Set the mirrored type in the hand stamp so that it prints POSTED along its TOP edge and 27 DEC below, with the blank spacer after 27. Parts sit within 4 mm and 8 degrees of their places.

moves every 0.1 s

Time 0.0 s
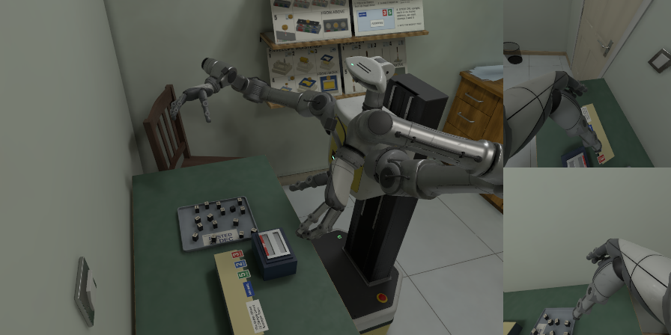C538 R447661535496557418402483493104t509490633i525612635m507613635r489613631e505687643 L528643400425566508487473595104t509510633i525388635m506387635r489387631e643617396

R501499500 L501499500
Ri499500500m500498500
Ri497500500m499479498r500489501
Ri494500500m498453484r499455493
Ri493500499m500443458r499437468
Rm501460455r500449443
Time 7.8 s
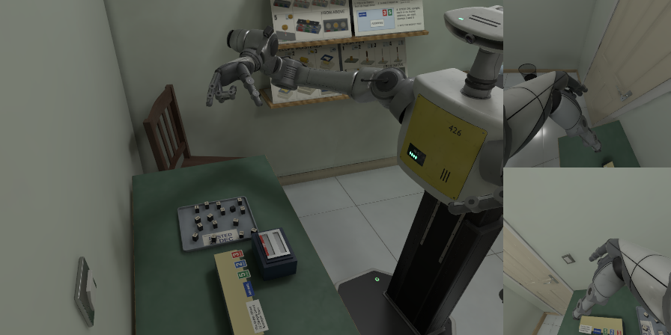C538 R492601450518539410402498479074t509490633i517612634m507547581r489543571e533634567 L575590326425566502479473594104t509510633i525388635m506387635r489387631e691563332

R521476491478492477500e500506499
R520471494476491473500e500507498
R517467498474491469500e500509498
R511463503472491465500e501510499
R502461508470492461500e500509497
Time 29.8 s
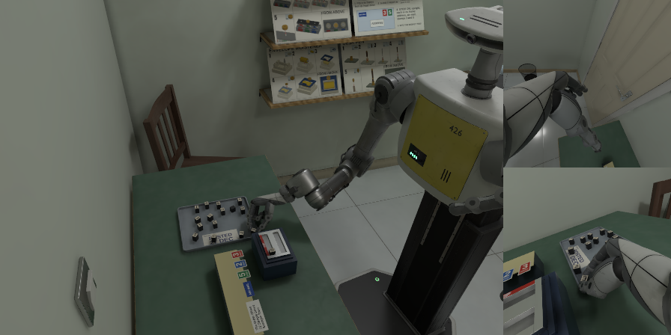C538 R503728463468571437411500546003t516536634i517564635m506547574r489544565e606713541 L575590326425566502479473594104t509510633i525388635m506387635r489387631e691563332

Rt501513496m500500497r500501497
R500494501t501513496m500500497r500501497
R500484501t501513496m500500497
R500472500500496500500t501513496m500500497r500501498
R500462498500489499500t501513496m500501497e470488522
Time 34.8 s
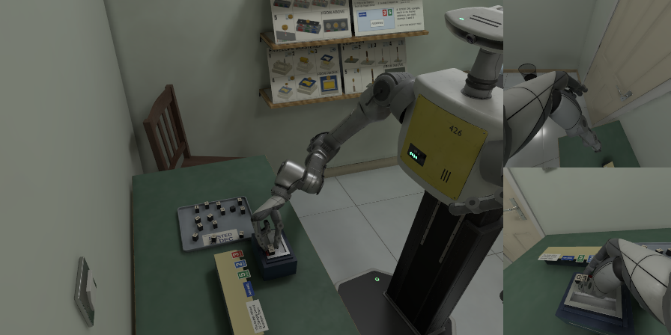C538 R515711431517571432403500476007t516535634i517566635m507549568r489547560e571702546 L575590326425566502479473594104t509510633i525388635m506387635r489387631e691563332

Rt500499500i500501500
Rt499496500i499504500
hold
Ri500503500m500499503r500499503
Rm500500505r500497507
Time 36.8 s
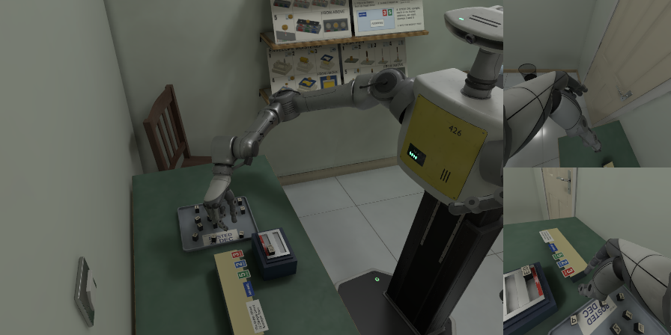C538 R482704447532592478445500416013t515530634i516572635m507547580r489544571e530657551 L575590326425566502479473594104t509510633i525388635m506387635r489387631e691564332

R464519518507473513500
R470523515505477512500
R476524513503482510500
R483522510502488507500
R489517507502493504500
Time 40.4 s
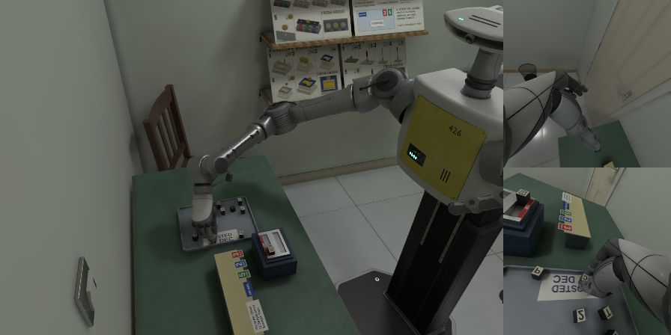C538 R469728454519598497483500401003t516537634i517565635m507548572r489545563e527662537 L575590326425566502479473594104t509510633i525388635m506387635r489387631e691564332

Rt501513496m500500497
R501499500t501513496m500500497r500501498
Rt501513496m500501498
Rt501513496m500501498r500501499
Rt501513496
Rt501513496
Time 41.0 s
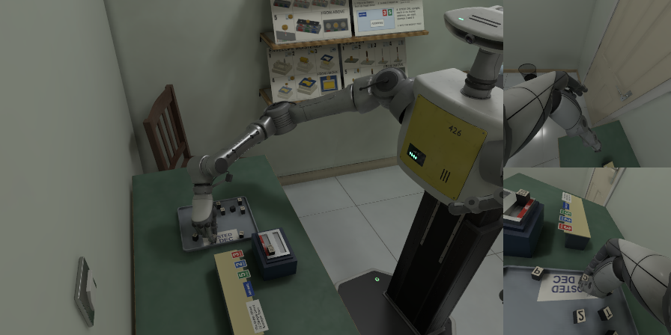C538 R469728454519598497483500401004t516537634i517565635m507549567r489546560e527662537 L575590326425566502479473594104t509510633i525388635m506387635r489387631e691564332

R501497501t501513496
R501487501t501513496
R502474500500501500500t501513496
R508460497499508500500t501513496
R517453494499516500500t501513496
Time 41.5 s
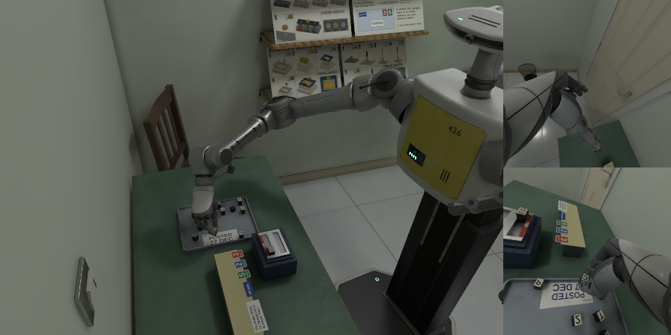C538 R471716453518598495476500403004t516537634i517565635m507549567r489546560e527659541 L575590326425566502479473594104t509510633i525388635m506387635r489387631e691564332

R529456489499523501500t501513496
R540465484499527501500t501513496
R549476479499531500500t501513496
R553484476498533500500t501513496
R555491474498534501500t501513496
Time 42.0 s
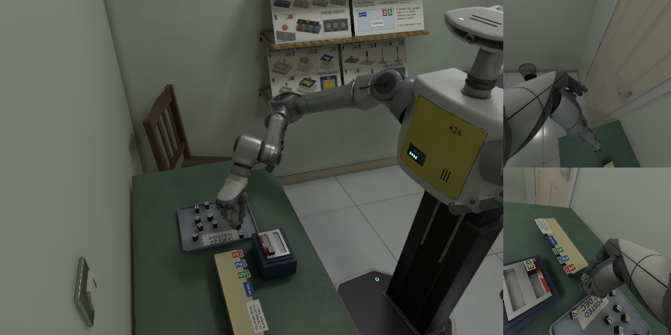C538 R493702444512598486431498428004t516537634i517565635m507549567r489546560e533661553 L575590326425566502479473594104t509510633i525388635m506387635r489387631e691564332

R555495475498533501500t501513496
R555498475498531501500t501513496
R553501476499528501500t501513496
R547504479500522501500t501513496
R540506482501516501500t501513496
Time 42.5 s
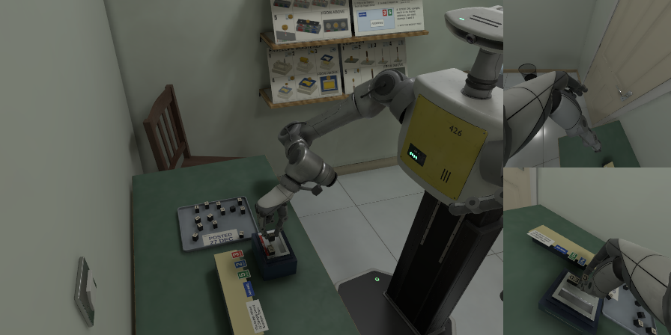C538 R518702432502598480406495468004t516537634i517565635m507549567r489546560e541684536 L575590326425566502479473594104t509510633i525388635m506387635r489387631e691563332

R530507487501509500500t501513496
R520506491t501513496
R510504496t501513496
Rt501513496
R501500501t501513496
Rt501513496
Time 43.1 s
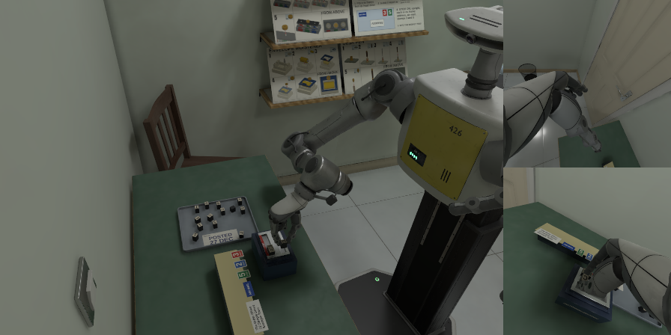C538 R525704429501598481404495473004t516537634i517565635m507549567r489546560e545690528 L575590326425566502479473594104t509510633i525388635m506387635r489387631e691563332

R501500501500500501500t501513496
R502502502499500503500t501513496
R503504502498500505500t501513496
R503505502498500506500t501513496
R502505502499500506500t501513496
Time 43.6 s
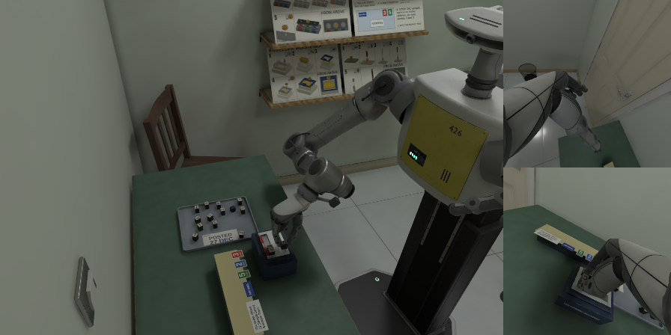C538 R525705429495598479404489473004t516537634i517565635m507549567r489546560e546691529 L575590326425566502479473594104t509510633i525388635m506387635r489387631e691563332

R502505501499500504500t501513496
R502506501499500503500t501513496
R501505501t501513496
R501504501t501513496
Rt501513496
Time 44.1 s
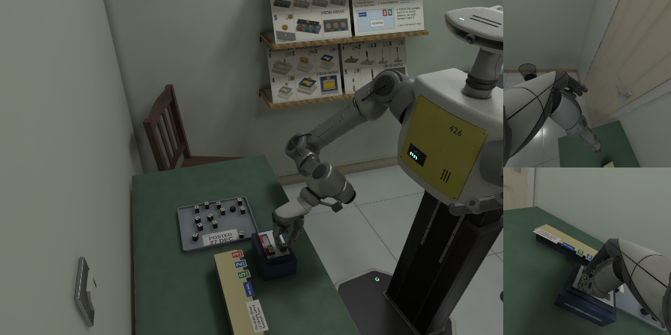C538 R526708429490597478405484473004t516537634i517565635m507549567r489546560e549693531 L575590326425566502479473594104t509510633i525388635m506387635r489387631e691563332

R501501501t501513496
R502500502t501513496
R503500502500500499500t501513496
R501501501500500497500t501513496
R499502500501500494500t501513496
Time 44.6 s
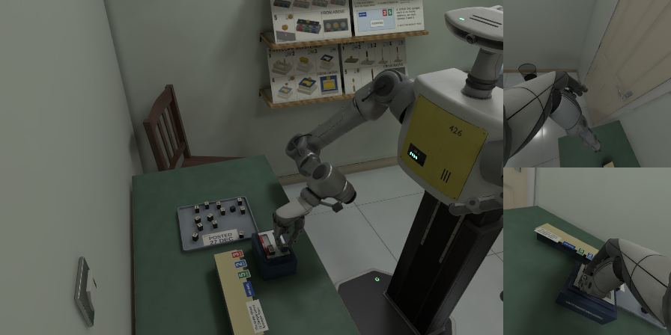C538 R526709429492597478405486473004t516537634i517565635m507549567r489546560e549693531 L575590326425566502479473594104t509510633i525388635m506387635r489387631e691563332

R497504500502500491500t501512496i502487496
R496505500503500491500t501512497
R497506500503500493500t500511497
R501498501499500502500t500511496
Rt501513496
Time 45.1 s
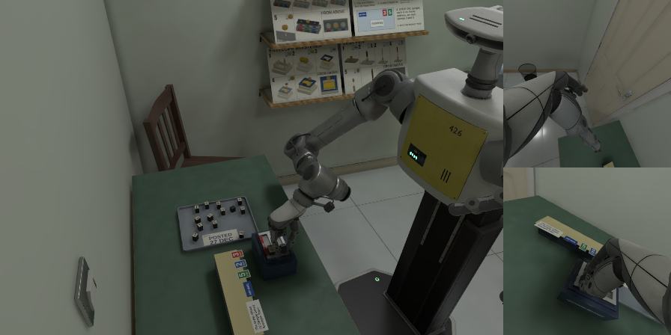C538 R525710429502598481404496473004t516537634i517565635m507549567r489546560e547692529 L575590326425566502479473594104t509510633i525388635m506387635r489387631e691563332

Rt501513496
Rt501513496
Rt501513496
Rt501513496
R501498501502500501500t501513496
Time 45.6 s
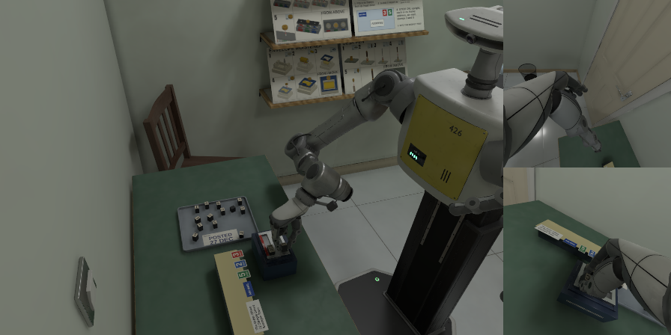C538 R525709429499598480404494473004t516537634i517565635m507549567r489546560e548692529 L575590326425566502479473594104t509510633i525388635m506387635r489387631e691563332

R501496501507501503500t501513496
R501495500512501505500t501513496
R500496498514501506500t501513496
R501498498514501506500t501513496
R501500499511501505500t501513496
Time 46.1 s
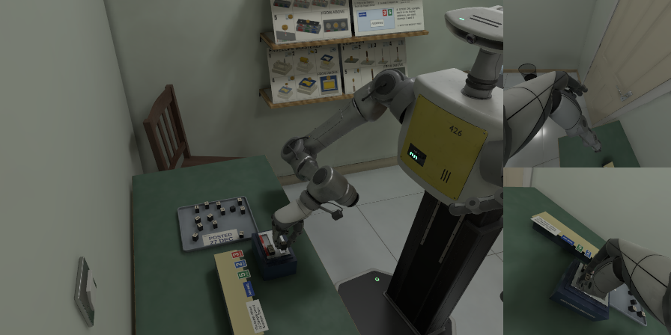C538 R525708429491600498404491473004t516537634i517565635m507549567r489546560e543690519 L575590326425566502479473594104t509510633i525388635m506387635r489387631e691563332

R501500500508501504500t501513496
Rt501513496
Rt501513496
Rt501513496
Rt501513496
Rt501513496
Rt501513496
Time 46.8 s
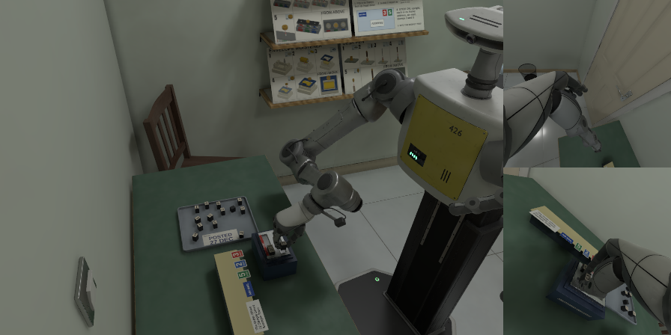C538 R525708429487599505404489473004t516537634i517565635m507549567r489546560e542690516 L575590326425566502479473594104t509510633i525388635m506387635r489387631e691563332

R500500502t501513496e497497501
Rt501513496
Rt501513496
Rt501513496
Rt501513496
Rt501513496
R502500502497499501500t501513496
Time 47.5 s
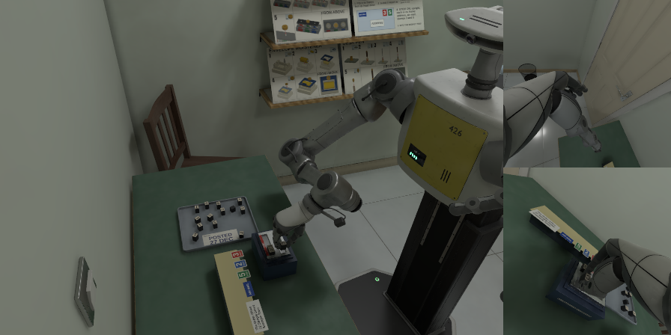C538 R525709429487599505404489473004t516537634i517565635m507549567r489546560e542689516 L575590326425566502479473594104t509510633i525388635m506387635r489387631e691563332

R502501503492499502500t501513496
R502502503492499502500t501513496
R501503502t501513496
R501503501t501513496
R501502500t501513496
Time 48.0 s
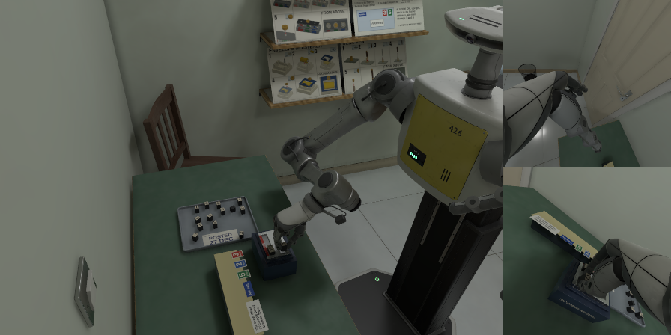C538 R525710429485599497405485473004t516537634i517565635m507549567r489546560e544691521 L575590326425566502479473594104t509510633i525388635m506387635r489387631e691563332

R502500501t501513496
R503500502t501513496
R502501502500500498500t501513496
R500502501501500495500t501512496
R498502499502500491500t500512496
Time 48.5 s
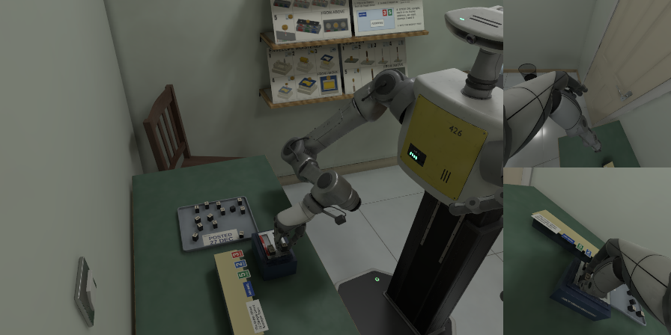C538 R526711429488599497405488473003t516537634i517565635m507549567r489546560e544691521 L575590326425566502479473594104t509510633i525388635m506387635r489387631e691563332

R497501498503500489500t500512496
R497499499503500491500t500512496
Rt500512496
Rt500512496
Rt500512496
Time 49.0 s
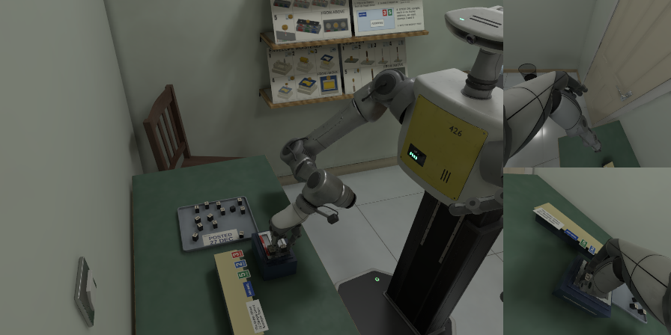C538 R525711428500600501404500472004t516537634i517565635m507549567r489546560e543690518 L575590326425566502479473594104t509510633i525388635m506387635r489387631e691564332

Rt500512496
Rt500512496
Rt500511497i502488496
Rt500505499i501495499
Rt500499500i500501500
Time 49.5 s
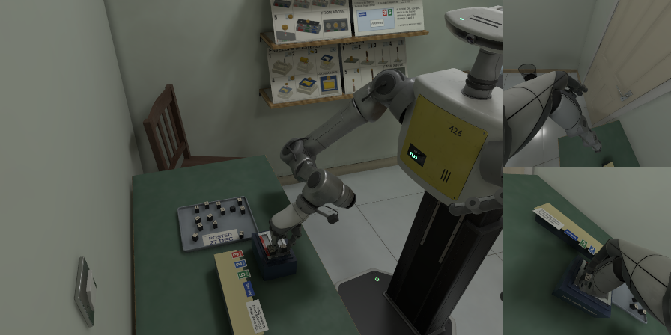C538 R525711428500600501404500472004t516536634i517565635m507549567r489546560e543690518 L575590326425566502479473594104t509510633i525388635m506387635r489387631e691563332

hold
Ri500501500
Rt500499500
Rt500498500i500502500
Rt499497500i499503500
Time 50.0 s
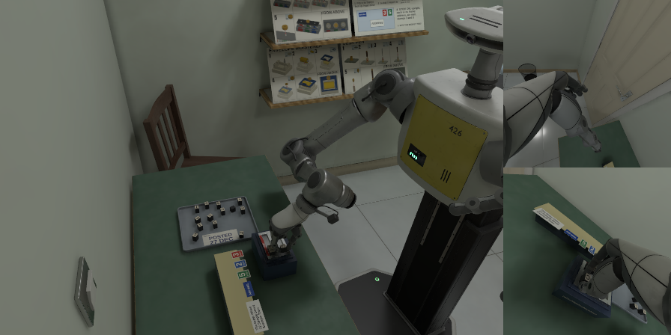C538 R525711428500600501404500472008t516534634i517567635m507549567r489546560e543690518 L575590326425566502479473594104t509510633i525388635m506387635r489387631e691563332

Rt500498500
Ri499503500
R500500501
Ri500503500
R500499501
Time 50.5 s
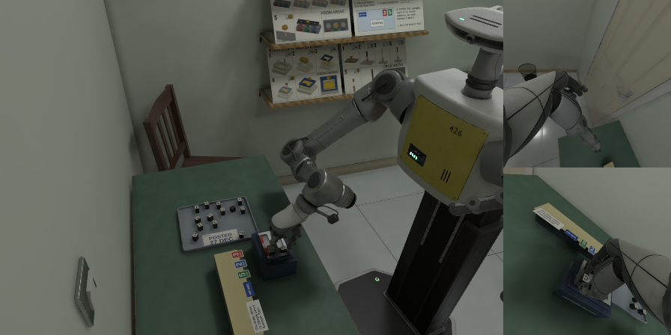C538 R525711428500600501404500472010t516532634i516569635m507549567r489546560e543690518 L575590326425566502479473594104t509510633i525388635m506387635r489387631e691563332

R500494501
R500488501e494494498
R497481504t500499500m500500501r500500501
R492475507500499500500i500499500m500499505r500498504
R480477515500497500500t500498500i500499500m500499506r500499506
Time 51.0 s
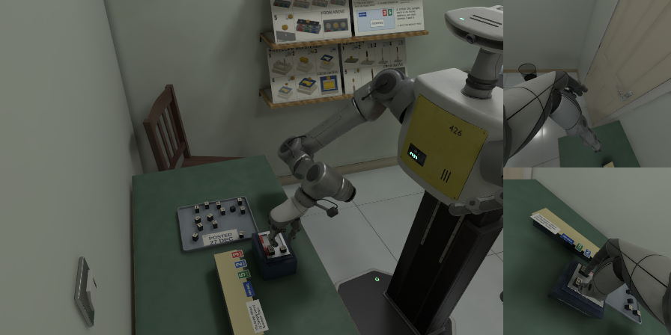C538 R523704429500600501404500472012t515532634i516571635m507548569r489546562e540687518 L575590326425566502479473594104t509510633i525388635m506387635r489387631e691563332

R467483525500495500500m500499504r500499506
R458491531500493499500m499500507r500499506
R455496533499492500500r500499505e494477545
R455499533499491500500m500500505e496476545
R456501533499490500500e499477542
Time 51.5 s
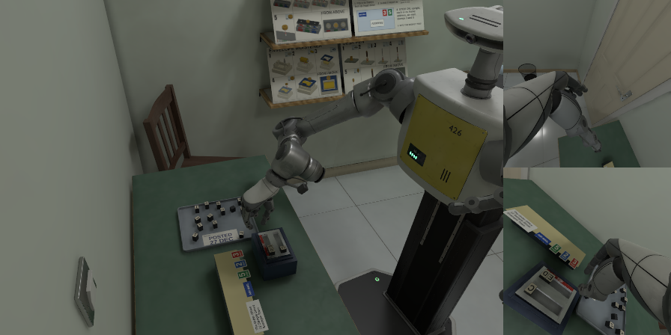C538 R503700443500600501408501460012t515530634i516571635m507547578r489544571e536677537 L575590326425566502479473594104t509510633i525388635m506387635r489387631e691564332

R456503532499490500500m500500502e502479538
R455504532499489501500
R455506532499489501500
R455508533499489501500
R456511532499490500500
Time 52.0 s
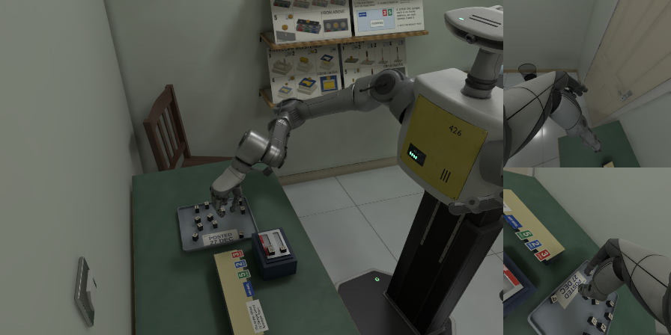C538 R482702457500600501417501445012t515530634i516571635m507547580r489544571e537666553 L575590326425566502479473594104t509510633i525388635m506387635r489387631e691564332

R456513531499490500500
R457516530499491501500
R459520529499492501500
R465522526500493501500
R471522521500495501500
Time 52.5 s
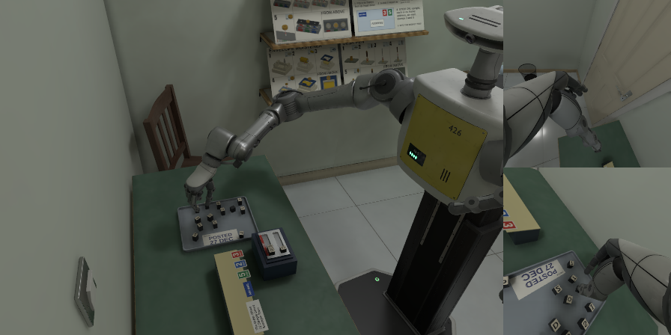C538 R458711473501600500428501431012t515530634i516571635m507547580r489544571e535660556 L575590326425566502479473594104t509510633i525388635m506387635r489387631e691564332

R479520516500497501500
R486517511
R493510506
hold
R501500501
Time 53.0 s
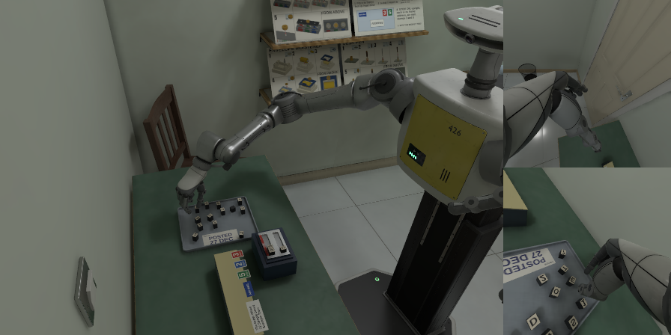C538 R451718478500600500430500429012t515530634i516571635m507547580r489544571e534661554 L575590326425566502479473594104t509510633i525388635m506387635r489387631e691564332

hold
hold
R503504497
R506510494
R507516493
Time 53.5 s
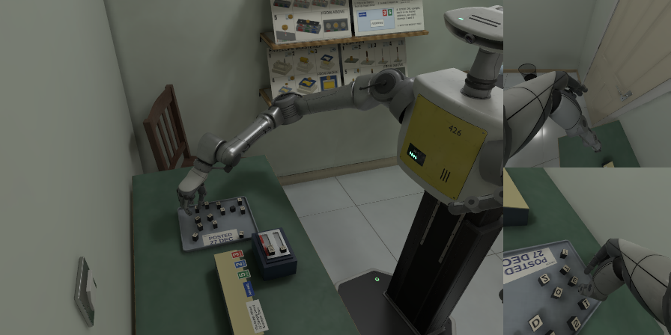C538 R452720477500600500429500429012t515530634i516571635m507547580r489544571e535662554 L575590326425566502479473594104t509510633i525388635m506387635r489387631e691564332

R505518495
R503516498
R502511499
R501506500
hold
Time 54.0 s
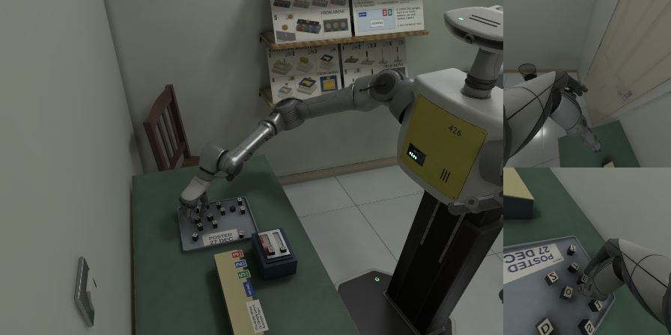C538 R453727475500600500430500429012t515530634i516571635m507547580r489544571e536666552 L575590326425566502479473594104t509510633i525388635m506387635r489387631e691564332

R501500501
hold
Rt501503500i500497500
Rt501504500i500496500
Ri500496500
Rt500503500i500496500
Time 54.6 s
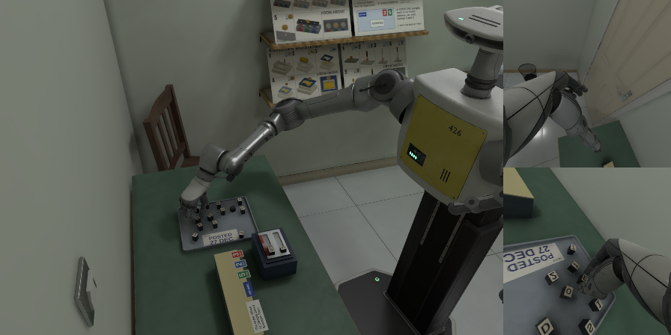C538 R453728475500600500429500429007t516534634i517567635m507547580r489544571e536666552 L575590326425566502479473594104t509510633i525388635m506387635r489387631e691564332

Rt500503500i500496500
Rt500503500i500495500
Rt500502499i501497499
Rt500508498i501492497m500500497r500500498
Rt501513496i502487495r500500497
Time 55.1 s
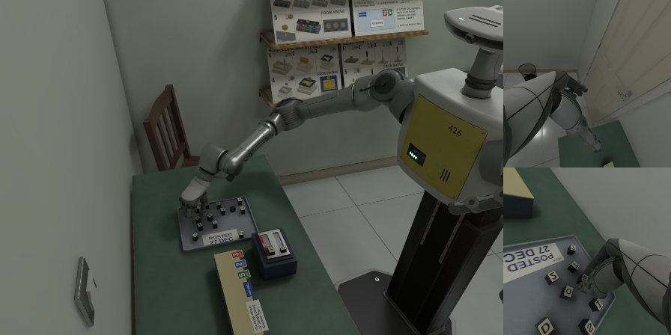C538 R453728475500600500429500429005t516535634i517564635m507547580r489544571e536666552 L575590326425566502479473594104t509510633i525388635m506387635r489387631e691564332

Rt501514496m500500496r500500497
Rt501514496i502487496m500500497r500500497
Rt501514496m500500497r500500497
Rt501514496m500500497r500500497
Rt501514496m500500497r500501497
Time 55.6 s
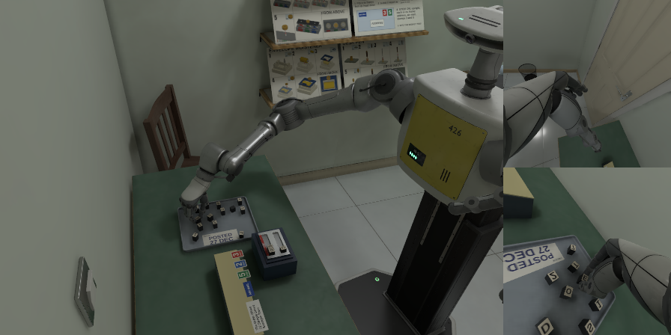C538 R453728475500600500429500429004t516536634i517564635m507547574r489544565e536666552 L575590326425566502479473594104t509510633i525388635m506387635r489387631e691564332

Rt501514496m500500497r500501497
Rt501513496m500500497r500501497
Rt501513496m500500497r500501497
R501498500t501513496m500500497
Rt501513496m500501497r500501499
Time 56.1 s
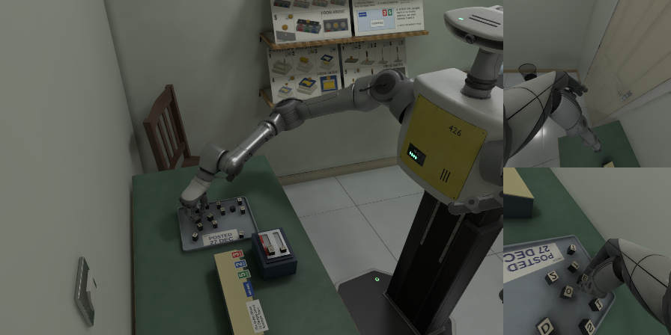C538 R453728475500600500429500429004t516536634i517564635m507548570r489546561e536666552 L575590326425566502479473594104t509510633i525388635m506387635r489387631e691564332

Rt501513496
Rt501513496
Rt501513496
R501495500t501513496
R501485500t501513496
R503474499500498500500t501513496
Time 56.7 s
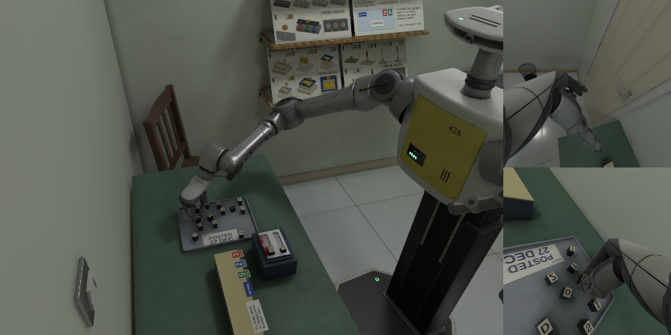C538 R453725475500600500429500429004t516536634i517564635m507549568r489546560e536665552 L575590326425566502479473594104t509510633i525388635m506387635r489387631e691564332

R507464496500491500500t501513496
R513460493500482500500t501513496
R522462487500473499500t501513496
R530469482501466499500t501513496
R533476479501462499500t501513496
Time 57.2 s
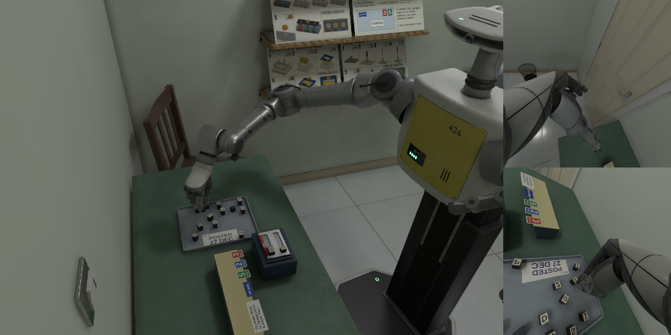C538 R460709471500600501452501412004t516536634i517564635m507549568r489546560e532653556 L575590326425566502479473594104t509510633i525388635m506387635r489387631e691564332

R534482479500462499500t501513496
R533487480500462498500t501513496
R532490481501461498500t501513496
R531493481501461499500t501513496
R531494481501462499500t501513496
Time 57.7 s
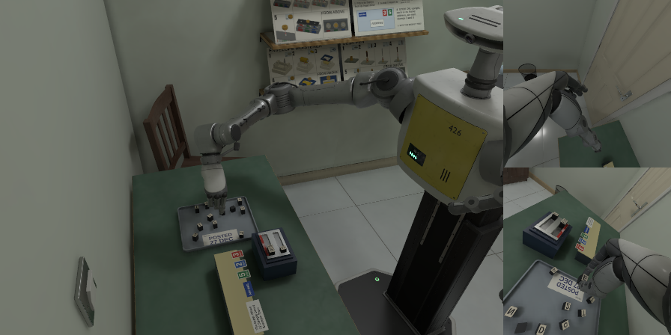C538 R478702461498600502524503403004t516536634i517564635m507549568r489546560e526649549 L575590326425566502479473594104t509510633i525388635m506387635r489387631e691563332

R531495481501462499500t501513496
R531496481501461499500t501513496
R532497481501461499500t501513496e487497467
R532498481501462500500t501513496
R532498481500462500500t501513496
